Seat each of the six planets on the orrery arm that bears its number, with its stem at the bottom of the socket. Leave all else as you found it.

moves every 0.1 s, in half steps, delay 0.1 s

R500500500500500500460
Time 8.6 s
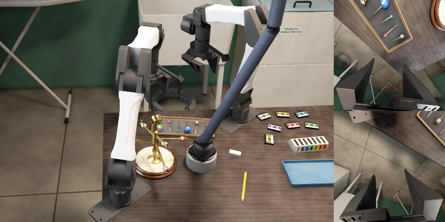C536 R549706598500600499430499429075 L497707555500600500429500429075

R493502492497502499460 L492492497502500499500
R480508478496506500461 L480478489504498500500
R464514459493514499500 L456464477507498501500
R445520438490520497500 L429452464507496501500
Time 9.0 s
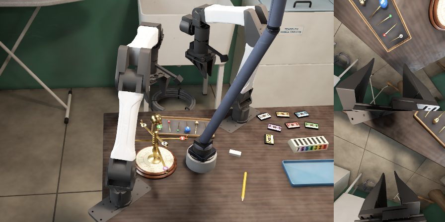C536 R547707596500600498428498430025 L495706554500600500430500429075

R434526423490528496500 L408450453508494503500
R430530414489532494500 L395456443506492504500
R432532411487536494500 L394462435502494504500
R432532411487536494500 L395468433502494504500
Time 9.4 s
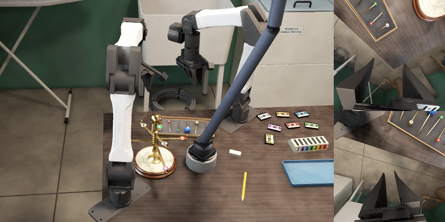C536 R538710586500600494419497441025 L482699548499600503432501427075

R432532411487536494500 L397470432502494504500
R429532410487536494500 L397472427502492506500
R427530406487538494500 L397474427505492507500
R424528403487538494500 L396476426505494507500
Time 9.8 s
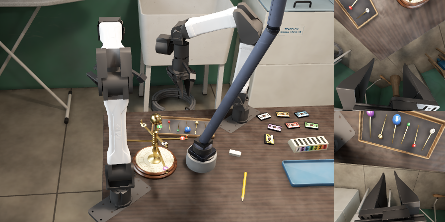C536 R524715569500599486407495462025 L463694536496600504436501424075

R435532410489536494500 L395482428507494508500
R451540421491534493500 L398488429509494507500
R465542441491528495500 L399496427511492506500
R482542462493520494500 L403502425511492506500
